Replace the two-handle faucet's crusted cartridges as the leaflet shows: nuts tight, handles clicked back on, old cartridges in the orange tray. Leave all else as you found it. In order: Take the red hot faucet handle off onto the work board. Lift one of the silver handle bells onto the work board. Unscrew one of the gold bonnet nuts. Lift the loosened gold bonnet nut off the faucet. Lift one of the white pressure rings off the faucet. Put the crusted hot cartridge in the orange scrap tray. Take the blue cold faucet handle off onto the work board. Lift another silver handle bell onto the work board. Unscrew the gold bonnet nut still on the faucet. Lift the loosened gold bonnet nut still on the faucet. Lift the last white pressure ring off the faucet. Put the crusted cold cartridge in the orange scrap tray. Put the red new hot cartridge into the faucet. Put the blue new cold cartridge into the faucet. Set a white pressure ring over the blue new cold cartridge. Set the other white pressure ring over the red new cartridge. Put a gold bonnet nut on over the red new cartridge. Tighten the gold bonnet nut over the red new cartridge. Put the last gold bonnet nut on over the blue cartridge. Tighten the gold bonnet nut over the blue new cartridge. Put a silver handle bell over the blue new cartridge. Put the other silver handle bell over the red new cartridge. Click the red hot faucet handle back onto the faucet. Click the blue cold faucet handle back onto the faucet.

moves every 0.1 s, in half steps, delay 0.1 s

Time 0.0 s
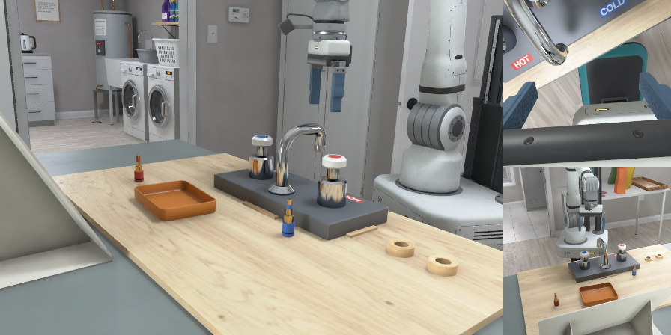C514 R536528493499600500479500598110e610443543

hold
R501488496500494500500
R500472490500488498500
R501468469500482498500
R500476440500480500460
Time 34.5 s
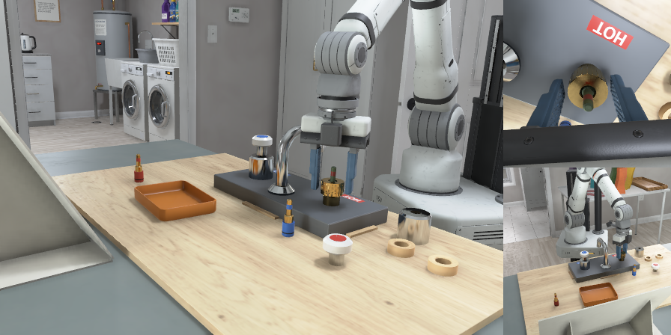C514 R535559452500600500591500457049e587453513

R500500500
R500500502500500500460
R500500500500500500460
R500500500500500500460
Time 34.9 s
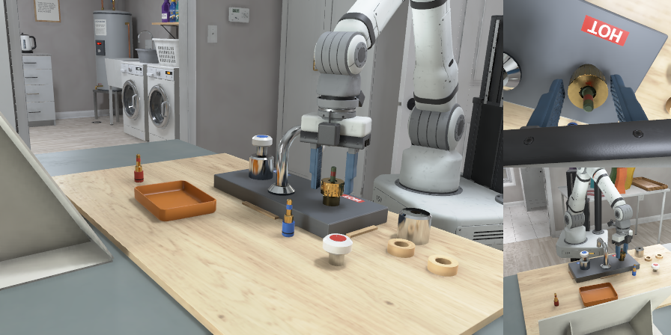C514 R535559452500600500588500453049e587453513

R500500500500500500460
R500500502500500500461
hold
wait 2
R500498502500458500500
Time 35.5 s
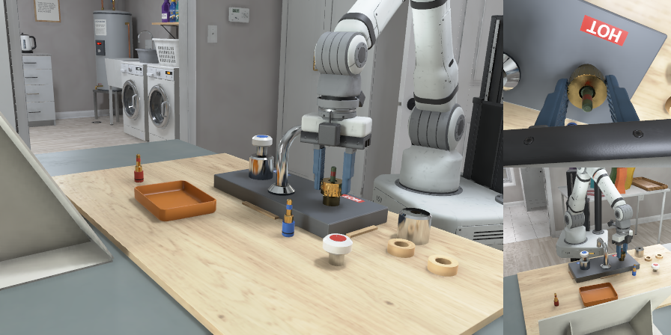C514 R535559452500600500588500453039e587453513

R500498502500416500500
R500498502500398500500
R500498502500396500500
R500498502498396500500
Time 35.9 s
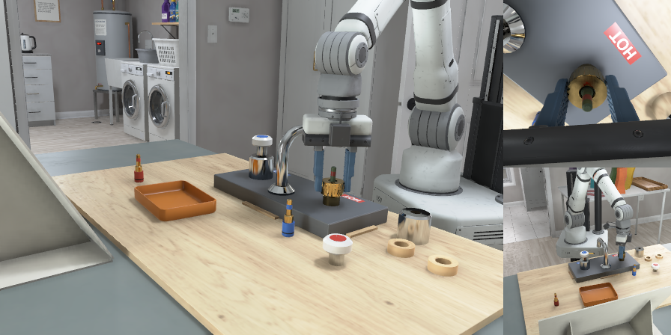C514 R536559452500600500600500509039e588453513

R498498501498398500500
R498498501498398500500
R498498501500396500500
R498498501500396500500
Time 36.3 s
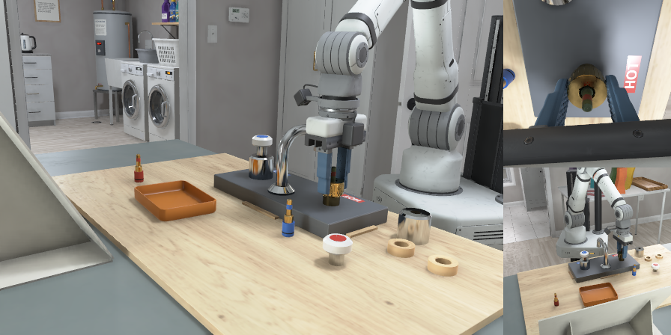C514 R536559452500600500566500575039e588453513

R498498501498398500500
R498498500498398500500
R498498500498396500500
R498498500498396500500
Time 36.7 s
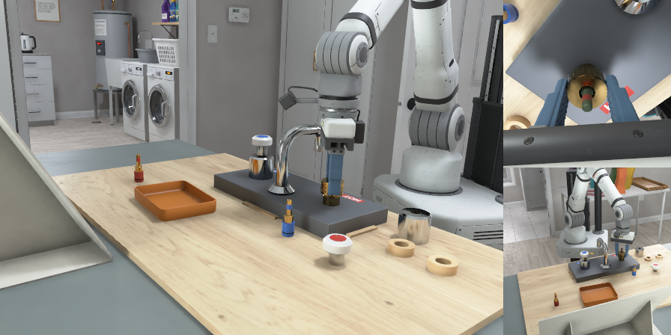C514 R536559452500600500497500600039e588453513

R498498500498398500500
R498498500499398498500
R498498500499396498500
R498498500499396498500
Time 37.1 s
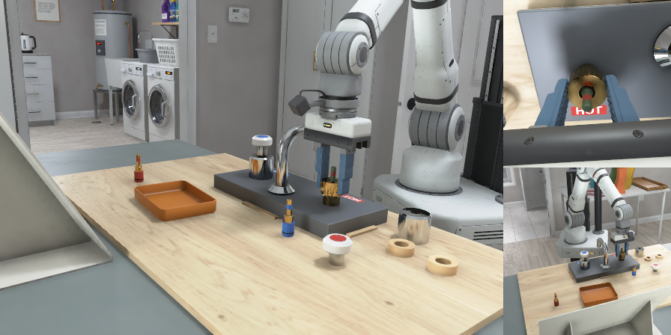C514 R536559452500600501430499571039e588453513

R498498500498396500500
R498498500499398498500
R498498500499404498500
R500496500499440498500
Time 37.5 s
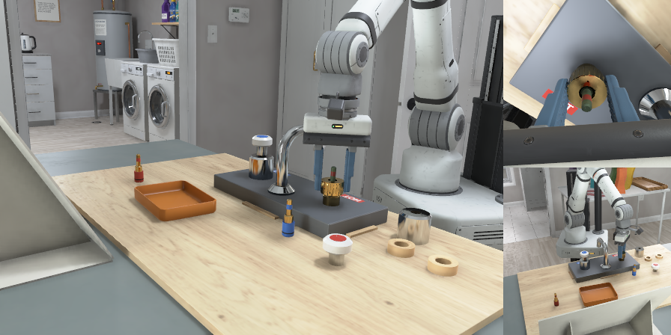C514 R535559452500600501400500504039e588453513

R500494498498478500500
hold
hold
hold
R500480500500514500500
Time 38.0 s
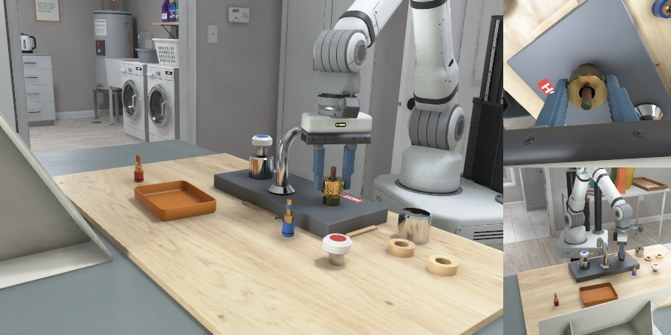C514 R535559452501600500401500485039e588453514

R500460500500530500500
R500448500500536502500
R500448500500536500500
R504450501502536500500
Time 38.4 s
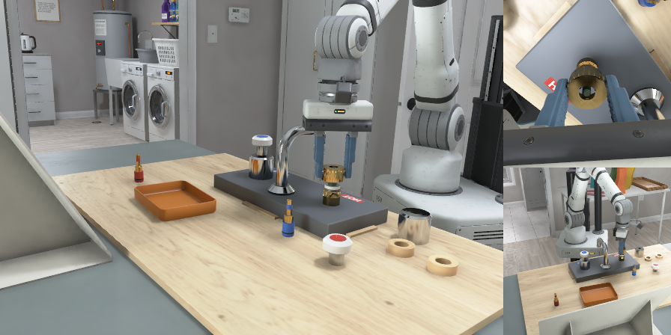C514 R535552452500600499400500503039e590451516

R510456500502536500500
R525476500500534500500
R537496501500534500500
R547518501500536498500
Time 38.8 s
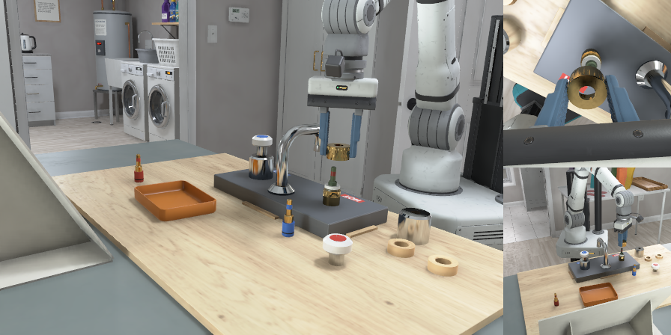C514 R538543452500600500404500529039e593449519

R549536499500536500500
R543556500500536500500
R531568499500534500500
R516566500500534498500
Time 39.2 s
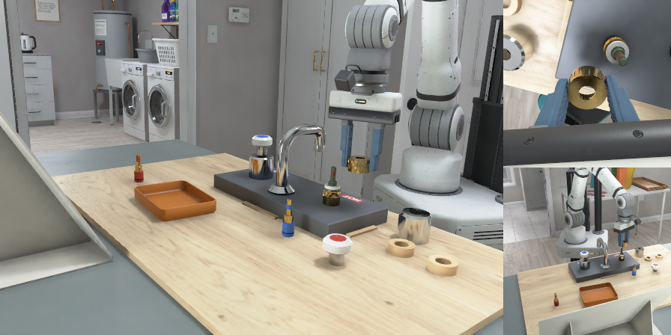C514 R548551452499600500415500553039e596449519

R506556499500536500500
R502540500500536500500
R500524500500532500500
R500512502500520500500
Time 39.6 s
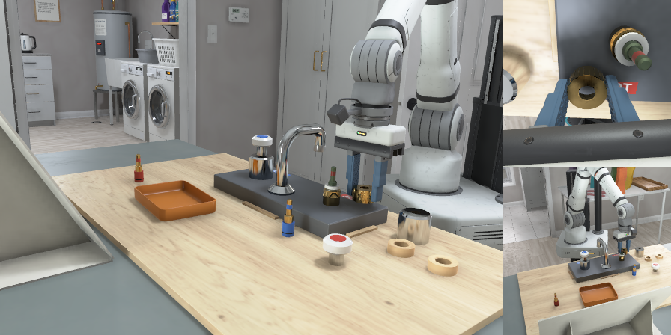C514 R550563452500600500432500574039e594451515

hold
hold
R502500500500500500517
hold
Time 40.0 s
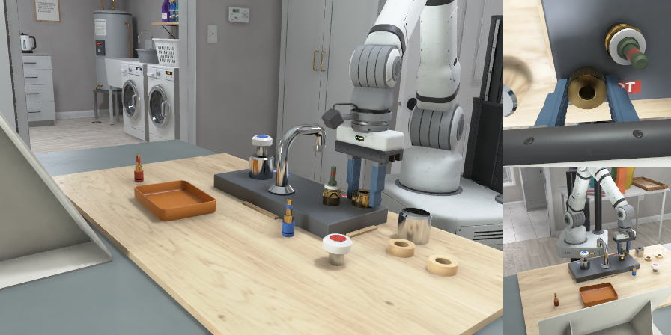C514 R550564452500600500439500579039e593451514

hold
hold
hold
hold
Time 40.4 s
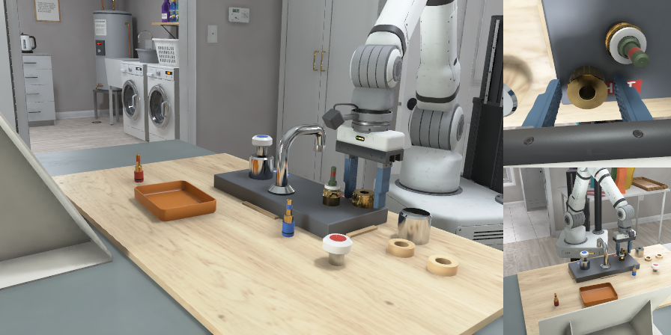C514 R550564452500600500439500580056e593451514

R498496500
R498470500
R494442501500500500487
R481422502
R463418499
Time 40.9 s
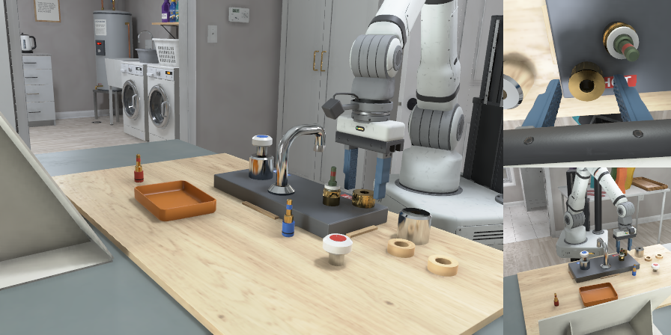C514 R549558452500600500439500579056e595450517

R449440500
R444470501
R453514499
R469548499
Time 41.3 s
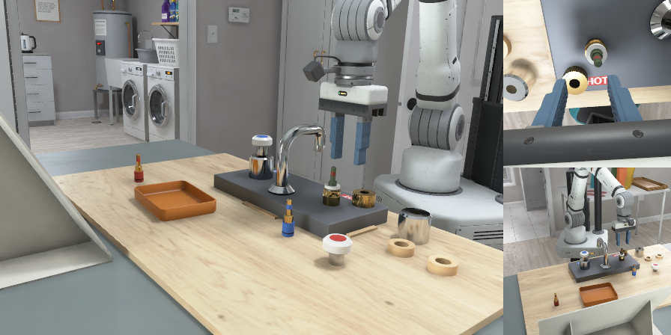C514 R540546452500600500439500580043e593449519

R484560500
R494554501
R500532502
hold
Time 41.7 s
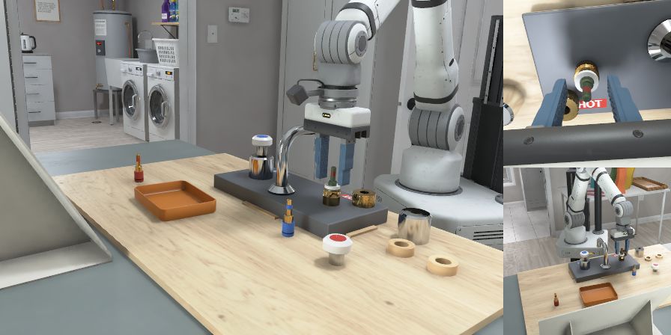C514 R535556452500600500439500580043e588452514

hold
R500498498500500500460
R500500498500500500460
R500500500500500500460
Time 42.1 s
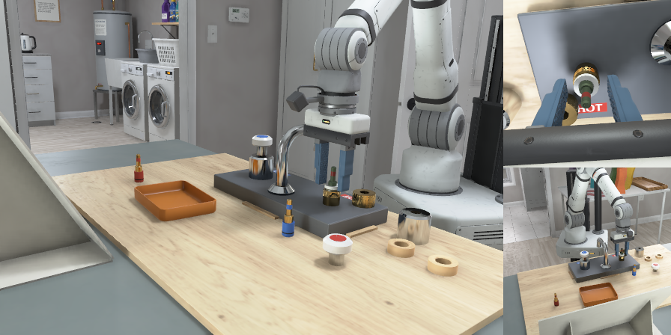C514 R535558452500600500439500579043e588453514

R502500500500500500466
hold
R500500500
hold
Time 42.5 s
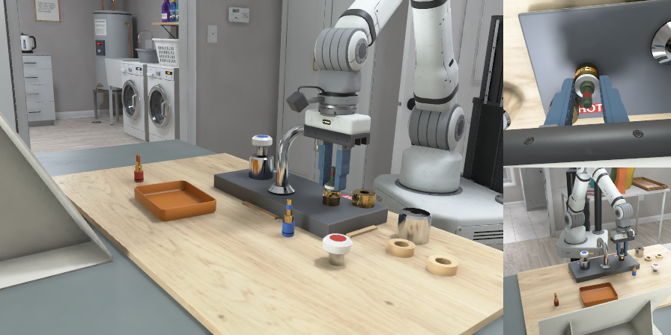C514 R535558452500600500439500579026e588453514

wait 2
R500474500
R500446500
R500430498
R499436494500500500500
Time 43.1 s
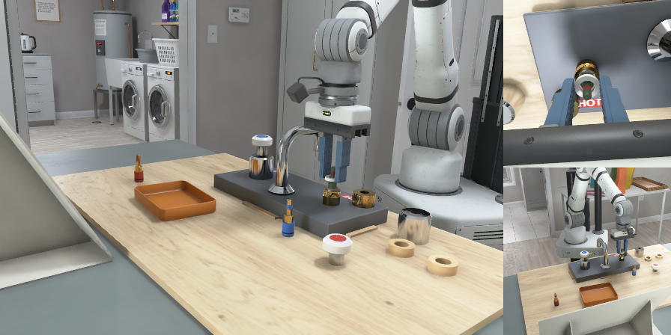C514 R535554452500600500439500580026e589451516

R494460480
R492490465
R487532450
R484564445
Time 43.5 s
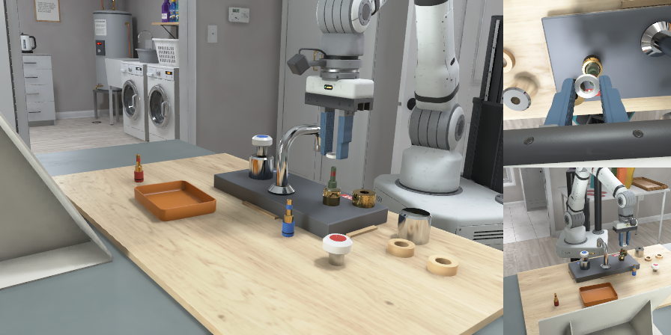C514 R534544448500600500439500580026e590451515

R486584454
R493586470
R497568487
R499544498
